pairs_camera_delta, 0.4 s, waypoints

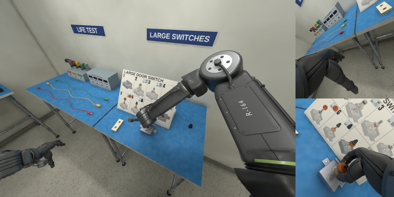R 2 149 598, 1 76 65, 20 -64 75, 32, tips 13 15 104, 20 60 105, 5 60 106, -9 36 47, -18 35 43. L -448 278 492, 1 76 65, 17 64 -75, 81, tips 13 10 103, 18 -89 104, 3 -90 105, -11 -90 102, -24 -88 86. Base. Head -10 40. Camera 565, -1 -76 -65

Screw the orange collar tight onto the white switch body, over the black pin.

R: position x=+1 y=+0 z=+0 rotation rx=-0.2 ry=-42.3 rz=-36.1 grip=+1 thumb thumb_x=+0 thumb_y=+1 thumb_z=+0 index index_x=+0 index_y=+1 index_z=+0 middle middle_x=+0 middle_y=+2 middle_z=+0 ring ring_x=+0 ring_y=-1 ring_z=+3 little little_x=+0 little_y=+0 little_z=+2 | L: position x=+0 y=+0 z=+0 rotation rx=+0.0 ry=+0.0 rz=+0.0 | base forward=+0 left=+0 turn_left=+0.0 | head pan=-0.1 tilt=+0.0
